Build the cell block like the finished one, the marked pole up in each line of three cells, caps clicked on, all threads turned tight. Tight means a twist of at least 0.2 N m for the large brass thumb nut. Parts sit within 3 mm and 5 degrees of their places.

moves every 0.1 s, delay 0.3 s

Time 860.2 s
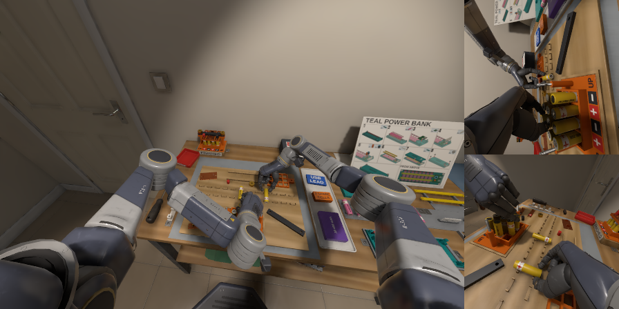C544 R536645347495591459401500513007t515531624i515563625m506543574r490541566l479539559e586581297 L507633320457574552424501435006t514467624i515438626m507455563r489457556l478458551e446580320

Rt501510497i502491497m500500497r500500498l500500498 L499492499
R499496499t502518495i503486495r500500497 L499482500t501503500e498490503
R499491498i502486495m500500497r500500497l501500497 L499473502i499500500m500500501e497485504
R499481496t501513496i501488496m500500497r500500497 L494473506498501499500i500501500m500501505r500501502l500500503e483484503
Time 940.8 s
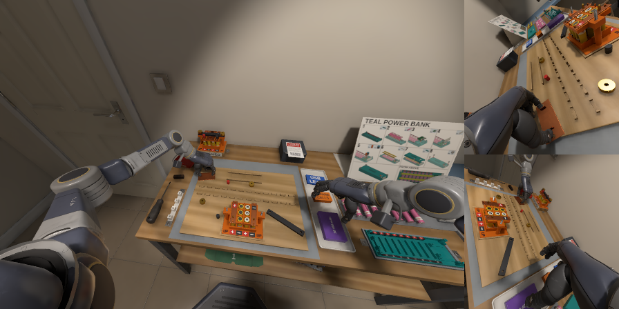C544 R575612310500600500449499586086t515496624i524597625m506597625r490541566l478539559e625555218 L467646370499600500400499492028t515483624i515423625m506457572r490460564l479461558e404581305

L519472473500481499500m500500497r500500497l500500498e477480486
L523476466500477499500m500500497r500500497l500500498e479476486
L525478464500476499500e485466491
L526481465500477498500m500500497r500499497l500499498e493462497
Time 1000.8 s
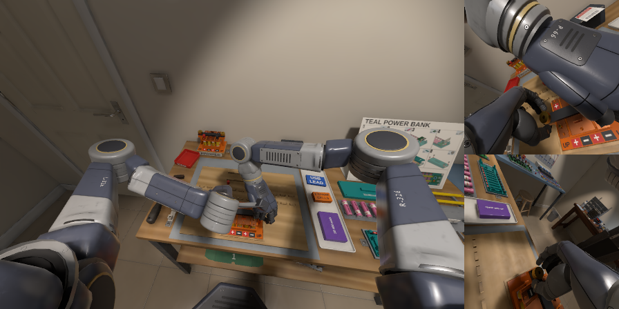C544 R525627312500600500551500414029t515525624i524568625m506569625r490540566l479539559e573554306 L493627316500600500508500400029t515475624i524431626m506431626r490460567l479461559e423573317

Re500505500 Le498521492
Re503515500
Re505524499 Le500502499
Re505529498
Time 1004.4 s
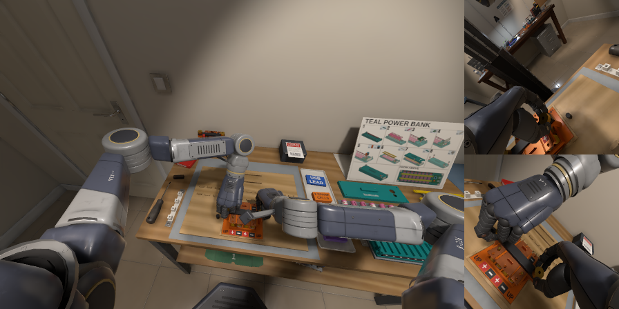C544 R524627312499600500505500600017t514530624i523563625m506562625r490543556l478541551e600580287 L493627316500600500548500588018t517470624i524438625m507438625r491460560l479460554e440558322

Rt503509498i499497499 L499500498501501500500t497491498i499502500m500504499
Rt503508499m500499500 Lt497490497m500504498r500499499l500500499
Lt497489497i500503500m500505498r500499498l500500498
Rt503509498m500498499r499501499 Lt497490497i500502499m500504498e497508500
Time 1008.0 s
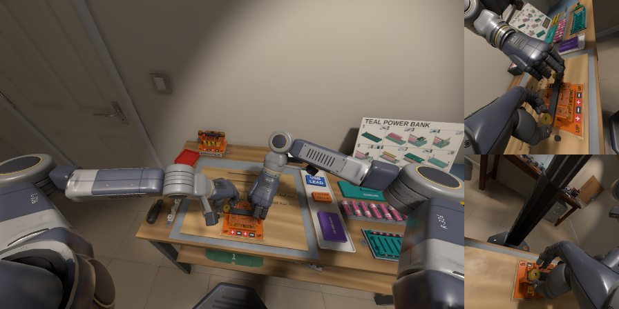C544 R525623312500600500463500407029t515525624i524569625m506569625r490540566l479539559e592567297 L493623315499600500425499434029t515475625i524431625m507431625r490460566l478461560e396569301

R500502499500456500500e467471512 L500502499501455501500e558516527
R501504499500469500500 L500505499501468501500e542500519
R501507499500486500500 L501508499500485501500e520491510
R500508499 L501508499e507492504
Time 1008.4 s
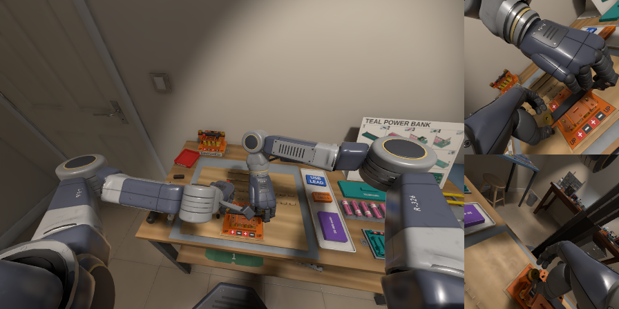C544 R525623312500600500532500405029t515525624i524569625m506569625r490540566l479539559e576553305 L493623316501600500487500401029t515475625i524431625m507431625r490460566l478461560e418578314

R500506499 L500506499e502492502
R500504499 Le500492502
L500501499
hold
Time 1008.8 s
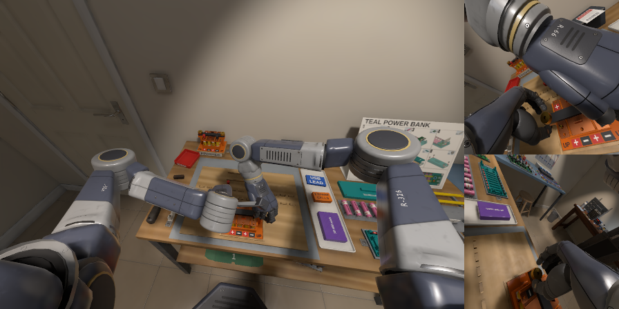C544 R525626312500600500551500414029t515525624i524569625m506569625r490540566l479539559e573554306 L493627316500600500508500400029t515475625i524431625m507431625r490460566l478461560e423575317

hold
hold
hold
Re502510500
Re504520500
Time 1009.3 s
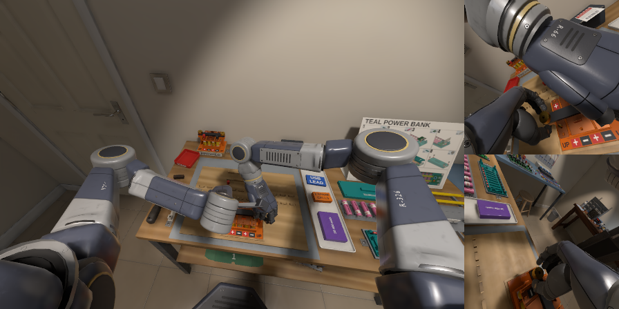C544 R525627312500600500551500414029t515525624i524569625m506569625r490540566l479539559e573554306 L493627316500600500508500400029t515475625i524431625m507431625r490460566l478461560e423574317

R500500498t500505500i500496500m500496500e504518499 Lt500494499i500504500m500505500
R500501499 L500500500t500494499
Rt500505500i500496500m500496500 L500500500500500501500t500495500m500505500
Rt501502499i500501500m500501500 Lt499500500i499499500m500501500
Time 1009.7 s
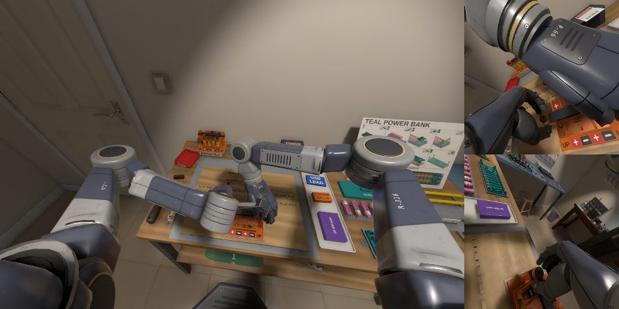C544 R525627312500600500551500414027t515526624i524568625m506568625r490540566l479539559e575560305 L493627316500600500508500400027t515474624i524432625m507433625r490460566l478461560e423574317

R500500498500507500500t501509497i499497499m500498499r500500499l500500499 L500500499500506500500t501491497i499503499m499504498r500500499l501500499
R500500498500523500500t502516495i499493498m500494498r500500497l500500497 L500500499500523499500t502481494i499508498m499509496r500500497l501500497
R501500498500538500500t502523492i499490497m500490496l501500497e522507491 L500500499500537499500t501485495i499507498m500507497e454477482
R501499498500546500500t504523492i499491497r500500497l501501497 L500499499501543500500t500483494i499507498m500507497r500500497l501500497
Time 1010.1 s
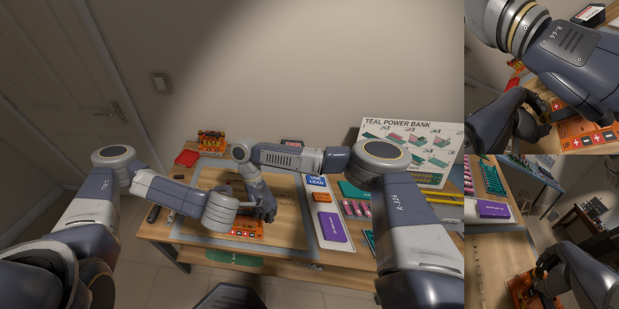C544 R524627312500600500547500412020t515530624i523565625m506565625r490540566l479539559e575561305 L493627316500600500504500400020t515470624i523435625m506436625r490460565l478461559e422573317

R501499498500549500500i499490497r500500497l501501498e535508482 L500499499501545500500t500482494m500508497r500500497e454470473
R501499498500550501500t504520493i498491498m499493498l500501498e537506479 L500499499500544500500t500481493i499508497m500509496l500500498
R501499497500548501500t504519494i498492498m499494498r500500497l500500498 L500499499500540500500i499508498r500500497l500500498
R501499497500543501500t504517495i499493498m500495498l500500498e533505475 L500499498500534499500t500483494i499507498m500508497l500500498
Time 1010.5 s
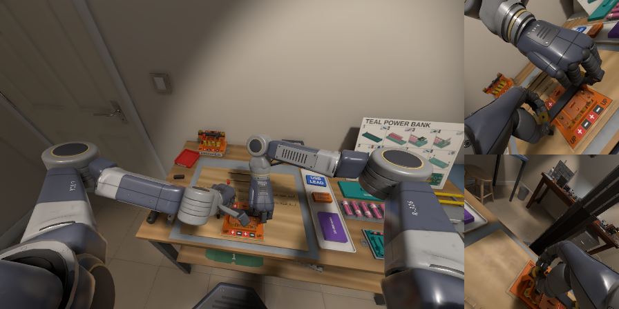C544 R525627312501600500484500401016t514532624i524563624m507562624r490540562l479540555e588564299 L493628316499600500445500416017t516468623i523437624m506437624r490460562l479461556e403562307

R500499498500538501500t504514495i499494498m500496498r500501497l500501498 L500499498499528499500t500484495r500499497l500499498e501465494
R500499498500536500500t504512497i499495499m500497499l500501498e525499477 L500499499499525499500t499488496i499505498m499507497l500499498e503479497
R500499497500534500500t503510497i499495499m500497499r500501498 L500499499500525500500t500487496i499506498e500495499
R499499497500533501500r500501499l500501499 L500499499501525500500t499489497i499505499m500506498r499499499l500499499e494519499
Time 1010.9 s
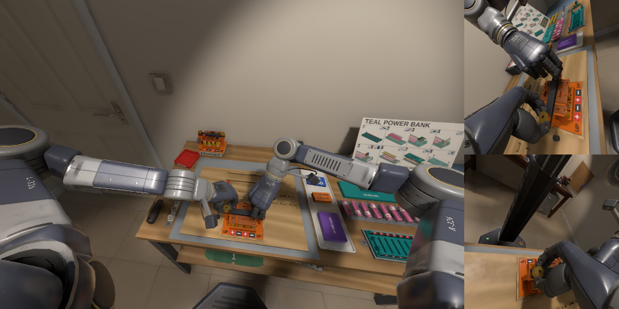C544 R525628312500600500426500432016t514532624i524564625m506562624r490540558l478540553e603566289 L493628316499600500410499456017t516468623i524436625m506436625r490460558l479460553e397546301

R499500498500536501500i500495498m500498499 L501499499501528500500t499492497i499504499m500505498l500499499e488547498
R499500498500539500500t503510497i500496498r500501499 L500499498500533499500t499490497r500499499
R499499498500539500500i499497499r500501499e514474481 L500499498499537499500t499488496m500505498r500498499
R500499498501537500500t504513497i499496499m500497499r500501499 L501499498500540500500t499490497
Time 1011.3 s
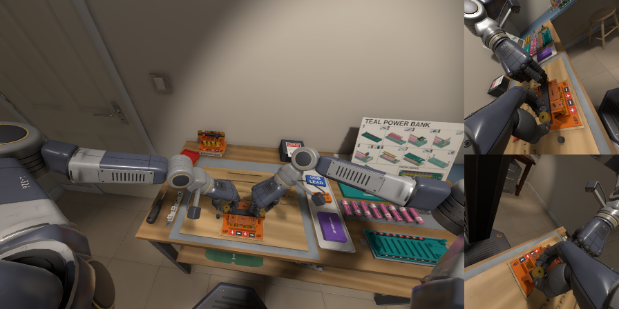C544 R525627313500600500402500479017t514531624i524563625m506562624r490542557l478542551e612563278 L493627316499600501400499493018t516469624i523436625m506437624r490459557l478459552e395553301

R500500498501534500500t504516495i499494498m500495498 L501499498500539500500t500488497i500506499m500507498
R499499498500529501500i499493498 L500499498500537500500t500485496m500508498
R498499498500526501500i499492498e493478503 L500499498500535500500t500483494i499507498m500508497e527505519
R498500498500525500500 L500499498500535501500t500482494
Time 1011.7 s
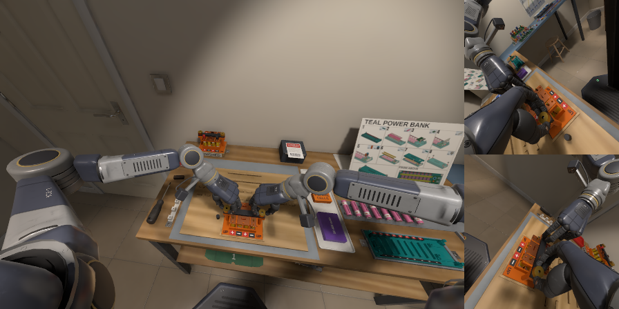C544 R525628312501600500406501535016t515532624i524564625m506563624r490543556l478542551e615550273 L493628316500600500413500549018t515469624i523437625m506437625r490457556l478459551e400567306

R498499498500527500500t503515496i499493498m500496499 L500499498501537501500t500485495i499505498m500507497e532499519
R498499498500530500500 L500499498501540500500t500487496i499504499m500506498
R499500498500535500500 L500499497500544501500e542488519
R499499499500540500500t504513497i499494499 L499499497500548501500t500488496m500505498
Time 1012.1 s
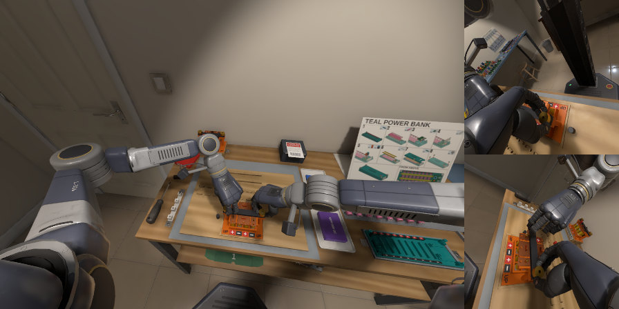C544 R525627312501600500427501568016t514532624i524563625m506562624r490543556l478542551e614547273 L493627316500600500451500587017t515469624i523438624m506437625r490457556l478459551e413568314

R498499500501544500500t504511497i499495499m500497499 L499499498501550500500i500503499e544491513
R498499500501546500500t504510497 L499499498501550500500t499489497i500502499m500504498e542484510
R498500500500544499500t504508498i499497499m500499500 L499499498501547501500e539476506
R499499499500540499500t504507498i499498499 L499499498501541501500t499488497m500503499e534479504
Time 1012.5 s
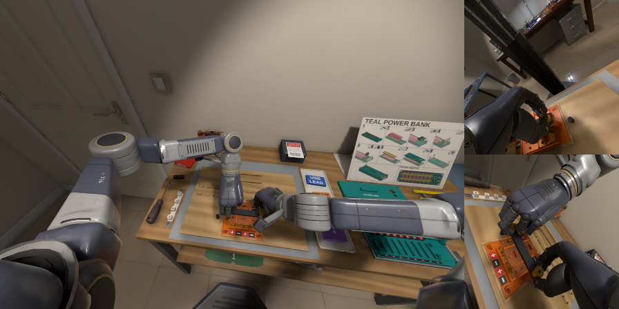C544 R524628312499600500477500597017t514531624i524563625m506562624r490543556l478542551e608564282 L493628316501600500520500598018t515470624i523438625m506438625r490457556l478459551e430565320

R499499499500526499500t504507498m499500500r500500501 L499499498500525501500t499487496i499503499
Rl501499501 L499499498500509500500t499486496m500504498e507493500
Rt503508498 L499499498501502500500t498487496m500505498
Rt503511497i500496499m500498499 L499499498
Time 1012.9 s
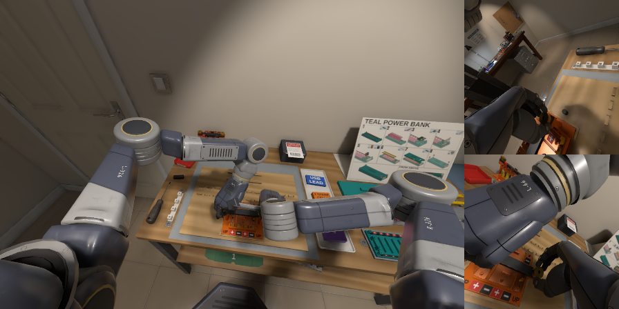C544 R524628312499600500532500595018t515531624i523564625m506563625r490543556l478542551e593574294 L493629316500600499570500571018t516470624i523437625m506437625r490457556l478459551e443558322

Rt503513496i500494498m500496498 Li500504499
Rr499501499l500501499 Le498506500
Le496516501
Ri499494499 Lt498488496m500504498e497519500
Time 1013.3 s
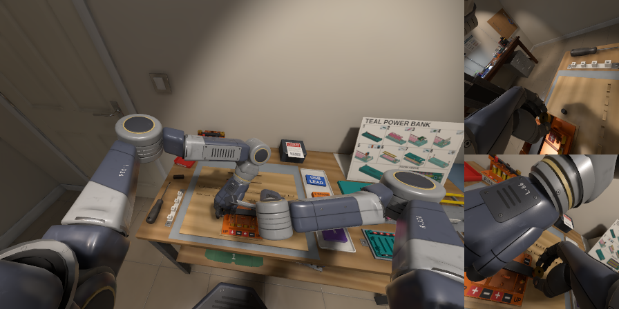C544 R524627312499600500533500594017t515531624i524564625m506563624r490542557l479541552e593574295 L493627316500600500571500570018t516470624i523437624m506437625r490457556l478459551e444555322

Rt501506499i499497500m500498500 Lt499495499i499501500m500502500
Rt500499500i500501500m500501500r501499501l500499501 Lt500501500i500499500m500499500
R500497499t500498500i500502500m500502500 L499497498t500502500i500498500m500498500
R500495499t501497500i500503500m500503500 L499495498t500502500i500497500m500497500
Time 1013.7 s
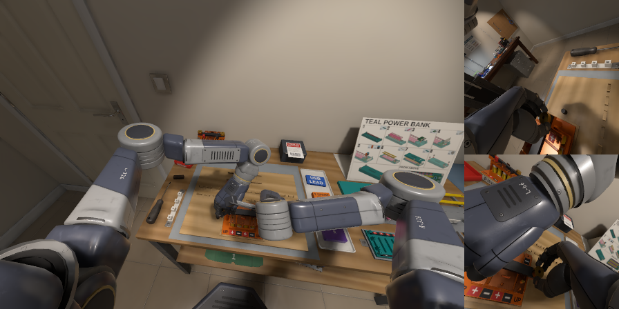C544 R524628312499600500533500594017t515531624i524564625m506562624r489543556l478542551e593574295 L493628316500600499571500570018t516470624i524437625m506437625r490457556l478459551e443562322

R500492499500490499500i500503500m500503500 L499492499501490500500t499502500i500497500m500497500
R500491499500476500500t500497500i500501500r500500501l501500501 L499491499501475500500i500499500
R500493499500462500500i500501500m500502500r500499504e542478469 L499493499501461500500i500499500m500498500r500501502l500501501
R500495498500450500500t500498500m501502501l501497503e548472456 L500495499500451500500t500501500i500499500m500498500r500502504e466506493
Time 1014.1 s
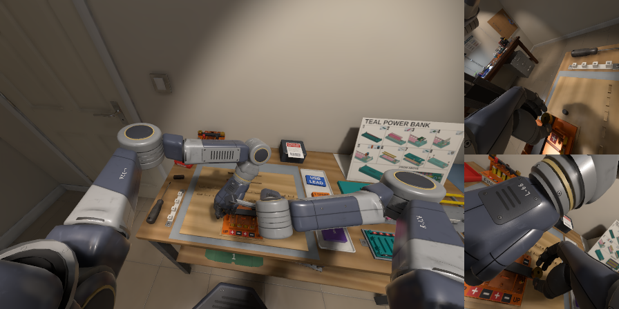C544 R524626312500600500527500596023t515528624i524567625m506565624r491542557l478541552e595572294 L493626316500600500567500574024t516473624i524434625m506434625r490457556l478459551e442561322

R500497498500449500500i500501500l500498506e542473453 L500497499500450500500i500498500r500501503l501502505e461504491
R501498498500454500500t500499500r499500502l500499505 L499498499500455500500i500498501m500499500r500501506l501501504
R500499499500458500500m500501500r499500502e514462476 L499499499500459499500t500501500e463506486
R499499500500464501500r500500502l500500502 L499500499500464499500r500501505l500500502
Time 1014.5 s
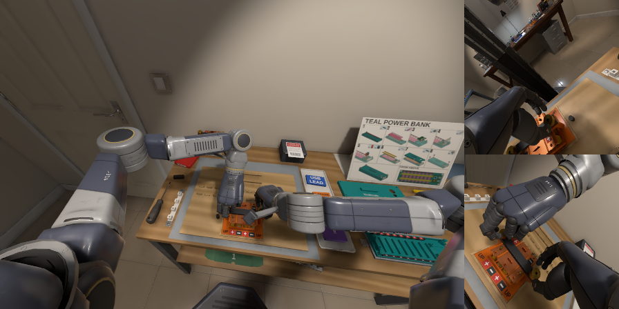C544 R524623312501600500461500592027t515526624i524568625m506568625r491541561l479539556e612561278 L493623316500600500505500600027t515474624i524433625m506432625r490459559l478460553e427563320

R500499501500470501500r500500502 L499500499500470500500r500500502e472501487
R500499501500473501500r500500502 L499500499500472500500r500500502l500500502
R500499500500472500500r500500502e506530498 L500499499500472500500
R500500499500467500500e504562500 L500499499500468500500l500500502
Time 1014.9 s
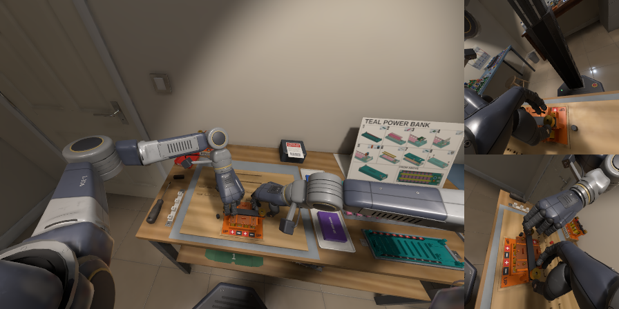C544 R525623312501600500418501557028t515525624i524568625m506569625r490541564l478539559e616547271 L494623316500600500451500587029t515475624i524431626m506431625r490460565l478461557e413565314

R500500498500462501500r500499501e494567506 L499500499500463500500
R499500498500459500500r500499501 L499500499500460500500l501500501
R499500499500458499500 L499500499501459499500e478482481
R499499500500458499500 L499500499501459499500e485466485
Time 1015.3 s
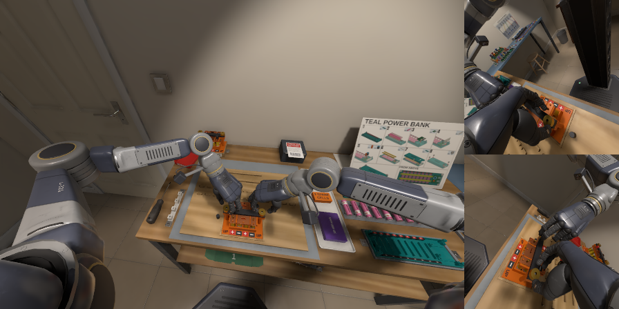C544 R525623312500600500401500511028t515525624i524568625m506569625r490541565l478539560e616568271 L493623316499600500415499552029t515475624i524431626m506431625r490460566l478461559e401564307

R500500499500462500500 L500499499500463500500
R501500499500469500500 L501499499500469500500
R501500499501474500500 L501499498500473499500e504479498
R500499499501475500500 L501499498500474499500
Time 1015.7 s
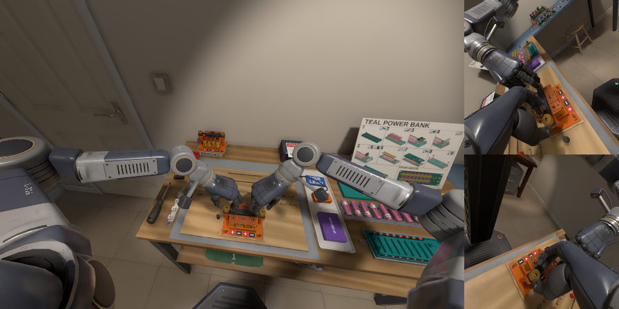C544 R525623312500600500413500451028t515525624i524568625m506569625r490540566l478539560e607573283 L493624316499600500400499495029t515475624i524431626m506431625r490460566l479461559e395551300

R500499499500474499500e480489520 L500500499500474500500
R500500499500471499500 L500500499500471500500
R500500500500468500500e476492519 L500499500500467500500
R499500499500466500500 L501498500500465499500
